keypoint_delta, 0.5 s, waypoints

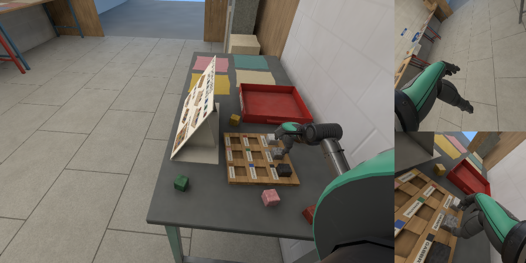R 328 515 472, 1 99 11, 4 -11 99, 54, tips 15 12 124, 23 81 126, 6 81 125, -10 40 66, -22 39 59. L -578 241 106, 0 100 0, 42 0 -91, 96, tips 15 12 123, 21 -106 124, 4 -106 125, -13 -107 122, -28 -104 102. Base. Head -25 42. Camera 593, 1 69 72, 100 -1 0

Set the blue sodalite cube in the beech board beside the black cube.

R517489473502500481516502504t500494500i500506500m500506500r500500500l500500500 L500500500500500499500500499 B500500500
